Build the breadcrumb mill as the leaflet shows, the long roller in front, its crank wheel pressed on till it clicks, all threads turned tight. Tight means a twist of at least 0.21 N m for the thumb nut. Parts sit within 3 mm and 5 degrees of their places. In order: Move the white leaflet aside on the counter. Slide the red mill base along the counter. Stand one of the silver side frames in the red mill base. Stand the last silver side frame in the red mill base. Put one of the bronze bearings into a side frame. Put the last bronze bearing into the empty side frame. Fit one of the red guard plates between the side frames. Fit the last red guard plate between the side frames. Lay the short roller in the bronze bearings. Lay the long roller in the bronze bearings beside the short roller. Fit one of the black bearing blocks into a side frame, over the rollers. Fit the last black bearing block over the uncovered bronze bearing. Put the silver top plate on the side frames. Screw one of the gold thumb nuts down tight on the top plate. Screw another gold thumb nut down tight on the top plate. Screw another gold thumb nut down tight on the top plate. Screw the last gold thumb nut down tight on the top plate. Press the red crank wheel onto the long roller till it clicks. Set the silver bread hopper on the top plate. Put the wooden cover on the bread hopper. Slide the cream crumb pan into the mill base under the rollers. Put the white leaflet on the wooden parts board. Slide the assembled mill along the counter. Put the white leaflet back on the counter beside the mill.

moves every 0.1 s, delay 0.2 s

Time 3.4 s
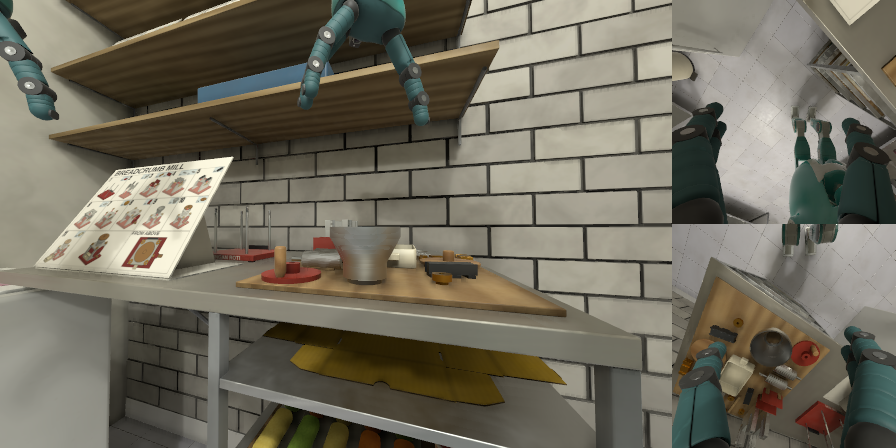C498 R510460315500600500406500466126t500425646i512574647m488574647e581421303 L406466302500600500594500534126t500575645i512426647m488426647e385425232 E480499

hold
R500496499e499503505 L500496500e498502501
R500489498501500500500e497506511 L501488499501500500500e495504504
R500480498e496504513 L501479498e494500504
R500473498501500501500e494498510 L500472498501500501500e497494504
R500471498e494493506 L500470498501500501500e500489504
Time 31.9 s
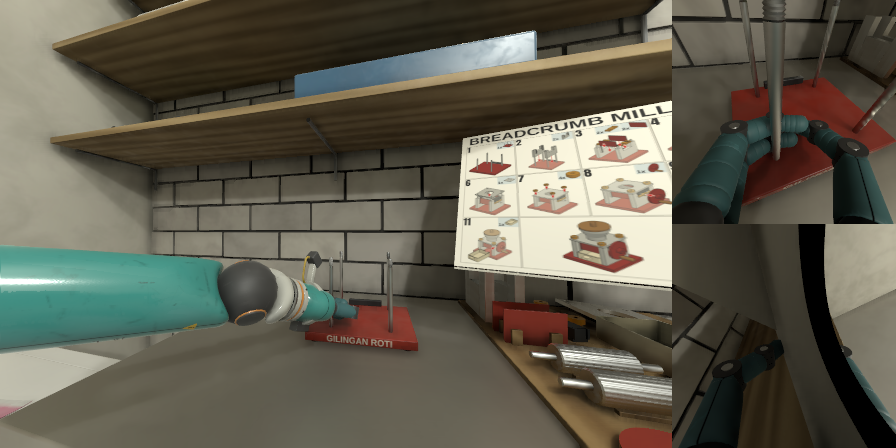C499 R637457325418471548474444421000t500493644i512505646m488508646e645490234 L502539360552537577583500444000t500516641i512513624m488507632e421504259 E480499

L480502457499505501500i500506494
L480503456499505501500i500507493e464507475
L480503456499505500500i500507492e466507474
L481502457499506500500e467502475
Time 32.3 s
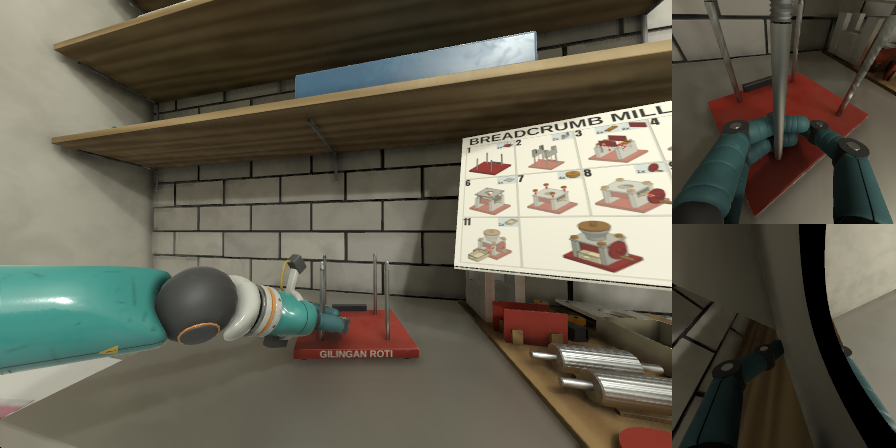C499 R637456325418471548474444421000t500493644i512505646m488508646e645490234 L497539345559537572577500437000t500516641i512516622m488508632e409506252 E480499

L482502457499506501500i500499501e469497476
L483502460499505501500i500498502e472496478
L484502462499504500500i500498502e475496479
L485502468499503500500m500514485
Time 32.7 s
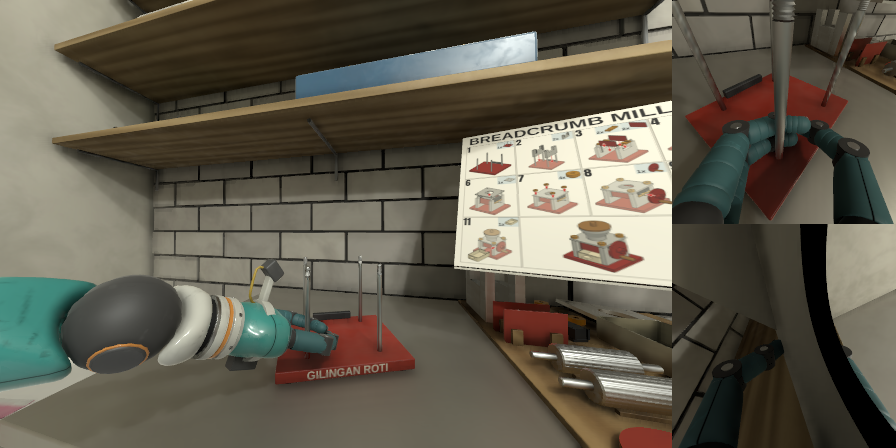C499 R637457325418471548474444421000t500493644i512505646m488508646e645490234 L493538332565537567572500430000t500516641i512513625m488506633e399505245 E480499

L487502474499502500500i500504498
Rt500523487i500482491m500468477 L490502483i500507494m500516484
L494502492
L496502497
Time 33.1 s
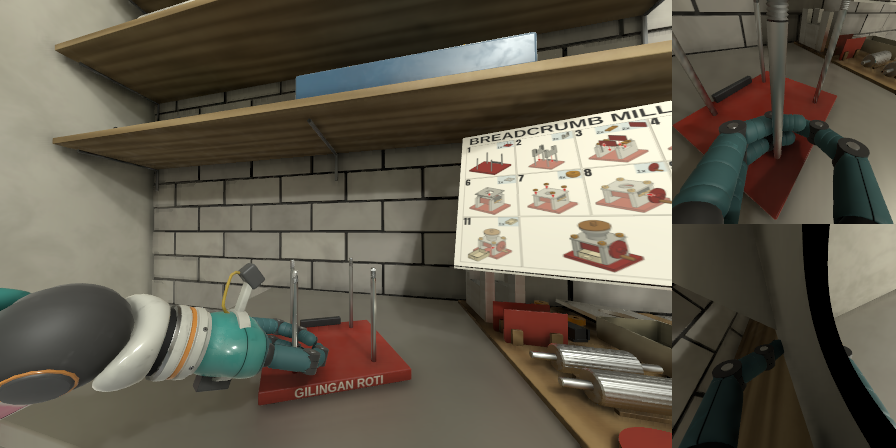C499 R637456325418471548474444421000t500493644i512505646m488508646e645490234 L491538327567536565569500428000t500516641i512513625m488505634e395504242 E480499

L497502499
L498502499
L498501497i500497502
Li500497503m500510489
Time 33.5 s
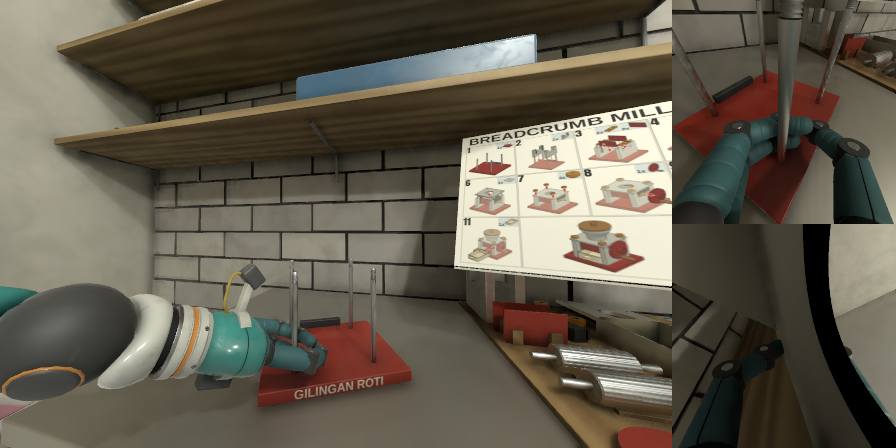C498 R637456325418471548474444421000t500493644i512505646m488508646e645490235 L491539329567537565570500428000t500516641i512518620m488511628e396503243 E480499

Lm500511489
Li500499501m500511488
Lm500511488
Lm500511488
Lm500511488
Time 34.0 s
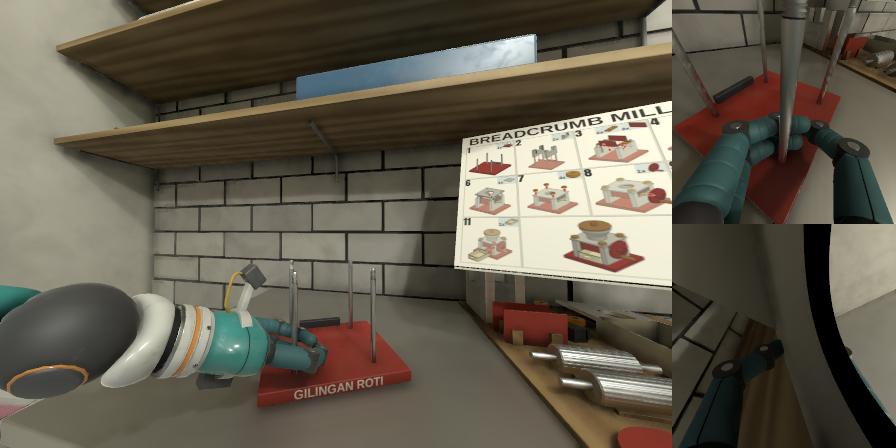C498 R637456325418471548474444421000t500493644i512505646m488508646e645490235 L491539329567537565570500428000t500516641i512515623m488512627e396503243 E480499

Lt500504500i500494509m500493508
Li500483513m500482512
Li500482513m500482512
Li500481512m500480511
Li500480510m500479509
Li500479508m500478507
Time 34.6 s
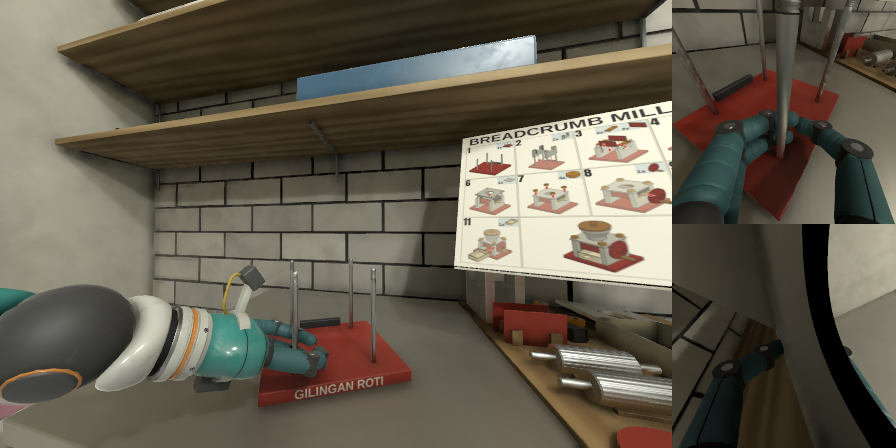C498 R637456324418471548473445421000t500493644i512505646m488508646e645490235 L491539328567537565570500428007t500520641i512498637m488495640e396504243 E480499

Li500482505
Lt500504502i500488503m500492501
Lt500507504
hold
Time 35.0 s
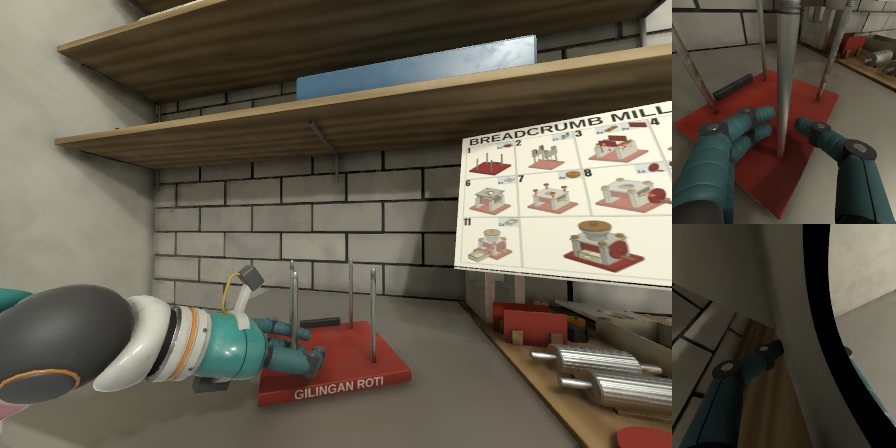C498 R637456324418471548473445421000t500493644i512505646m488508646e645490235 L491539328567537565570499428027t500520641i512478645m488475647e395504243 E480499

hold
L493496493t500499500i500501500m500502499
L485491484t500495499i500504499m500505499
L480487475t500498500i500501500m500502500
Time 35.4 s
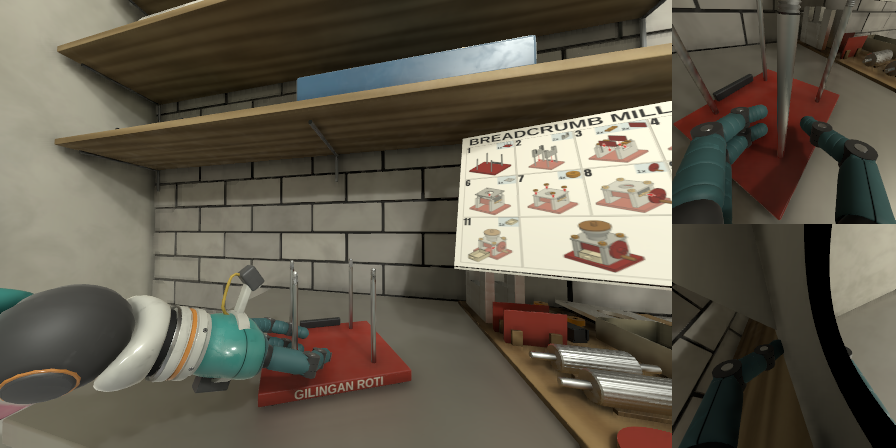C498 R637456324418471548473445421000t500493644i512505646m488508646e645490235 L491539328567537565570499428036t500527645i512474646m488474647e394503242 E480499

L484486470t500501500m500499500
L503490468t500502501
Rm500468476 L524494471e504525493
L537497483e518530507
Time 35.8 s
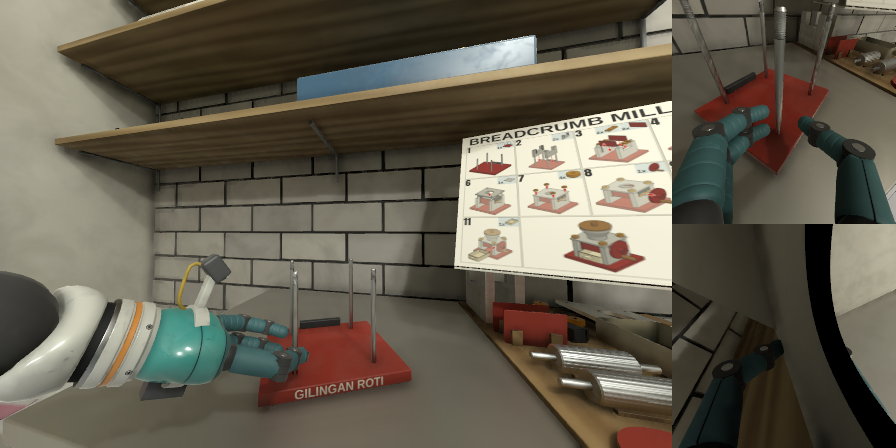C498 R637456324417471548473445421000t500493644i512505646m488508646e645490235 L484534317566537565570500429032t500525645i512476646m488476646e387503233 E480499

L540498498500500501500e527525518
L536499517
L529502531
L526506536499500500500
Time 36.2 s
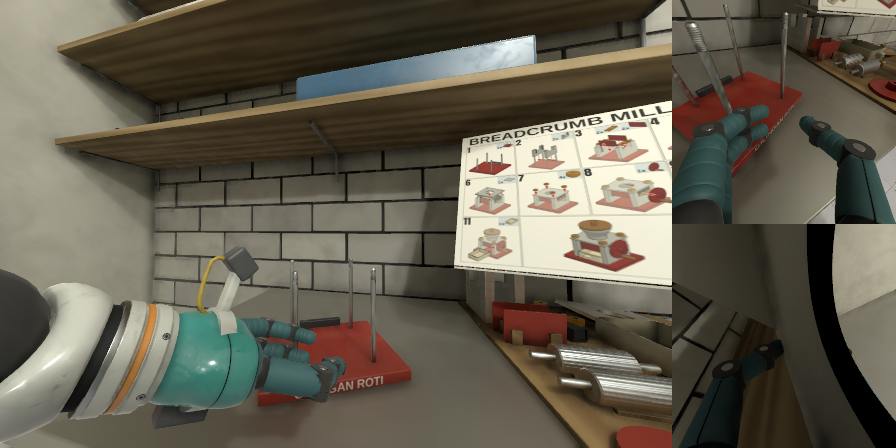C498 R637456324418471548474445421000t500493644i512505646m488508646e645490235 L501532314566538565570500429034t500526646i512475646m488475646e397513239 E480499

L527509535
L527512532
L526513528
L521511521
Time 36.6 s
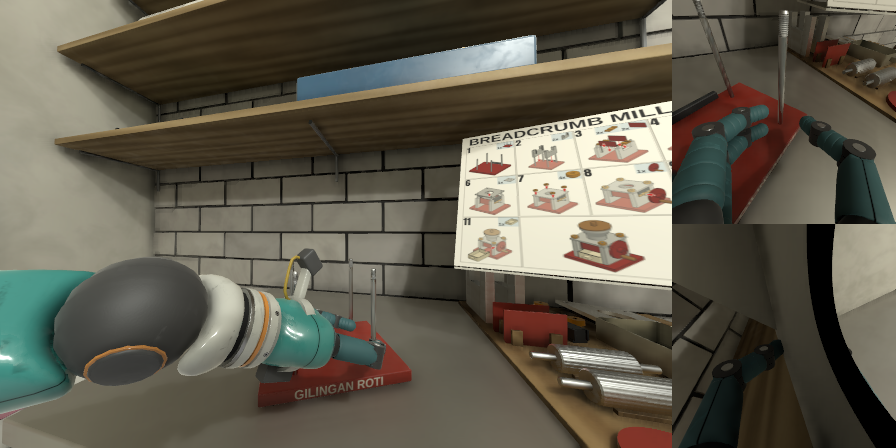C498 R637456325418471548473445421000t500493644i512505646m488508646e645490235 L512536329566538564570499428034t500526646i512475646m488475646e410513251 E480499

L514507514
L506504507
hold
hold
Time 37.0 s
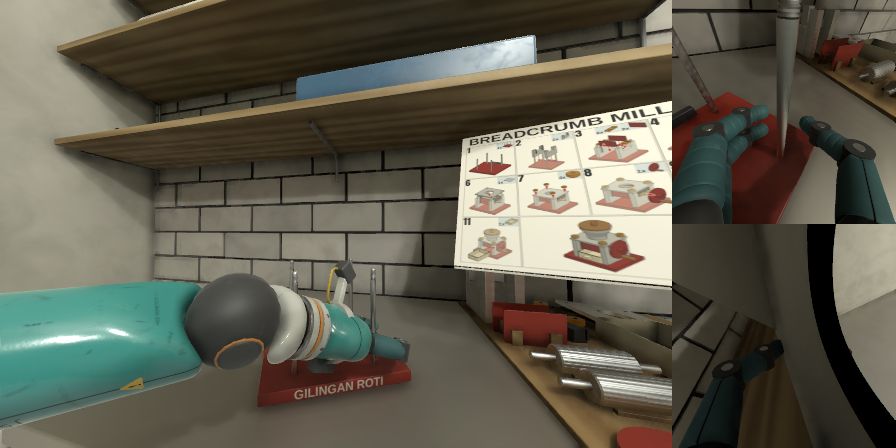C498 R637456324418471548473445421000t500493644i512505646m488508646e645490235 L519540336566538564570499428034t500526646i512475646m488475646e419513255 E480499

L500500499t500496500i500510501m500509501
Li500521493m500520495
Li500522492m500522492
Li500521491m500521491
Li500519489m500520489
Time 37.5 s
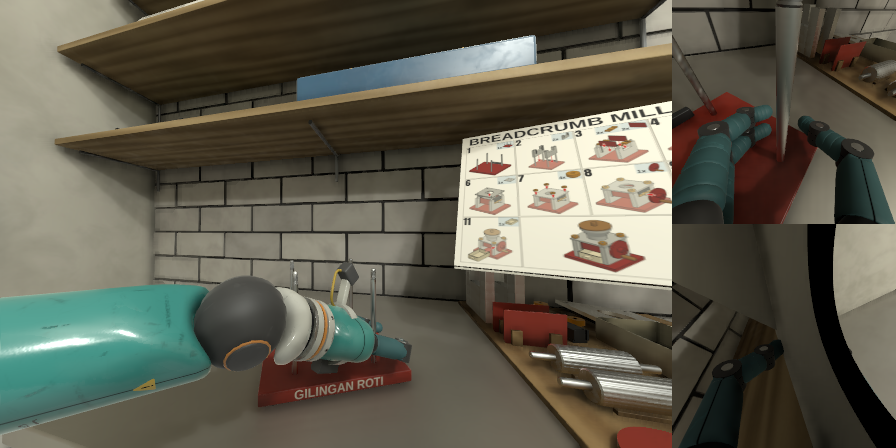C498 R637456324418471548473445421000t500493644i512505646m488508646e645490235 L519540336566538564570500429018t500523646i512488644m488486645e419514255 E480499

Li500516489m500517488
Li500511490m500512490
Li500506491m500507491
L500500500i500504493m500506491
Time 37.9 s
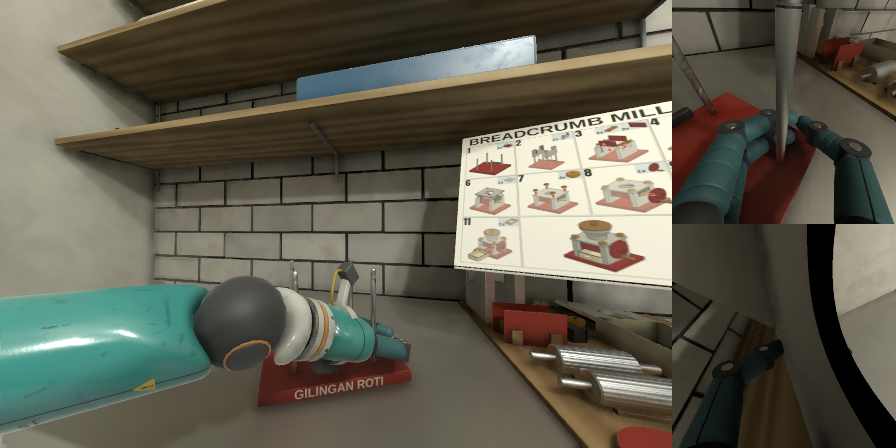C498 R637456324418471548473445421000t500493644i512505646m488508646e645490235 L519540336566538564570499429000t500522646i512510631m488510631e419514255 E480499

Lm500507490
Lt500499499m500508489
Lt500497497m500509488
L499499496t500496497m500509488
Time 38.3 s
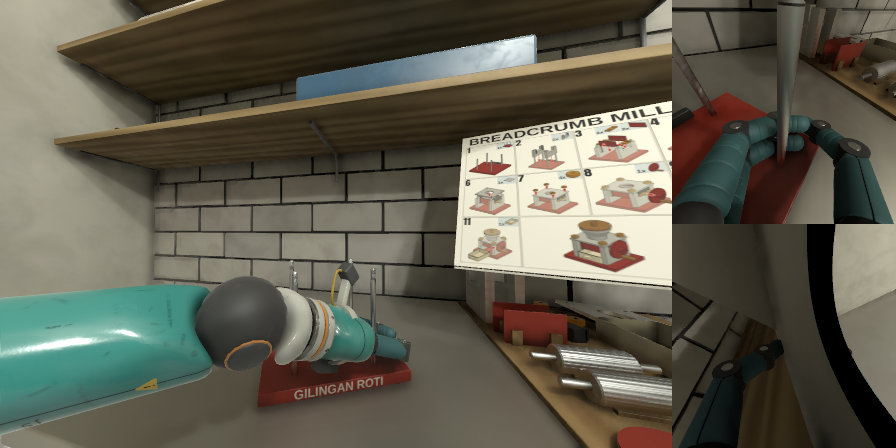C498 R637456325418471548474445421000t500493644i512505646m488508646e645490235 L519540336566538564570500429000t500522646i512515623m488513625e419513255 E480499

L498499489t500496497m500508489
L497499480t500497498m500508491
L496500470500501500500t500497498m500509491
L495500461m500513488
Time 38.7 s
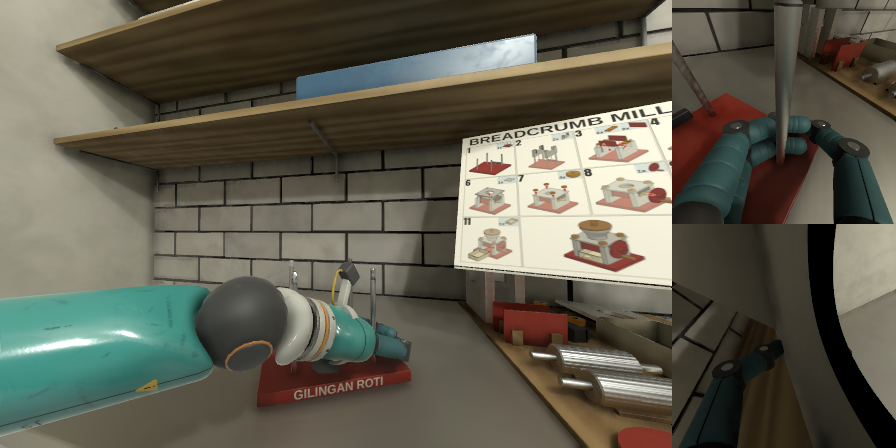C499 R637456325418471548474444421000t500493644i512505646m488508646e645490234 L519539334566538565570500428000t500517642i512515623m488511625e418515253 E480499

L495500453i500501499m500515485e482517480
L496500451i500502497m500515485
L497500453i500504496
Rt500523488 L500500456499500499500i500506494
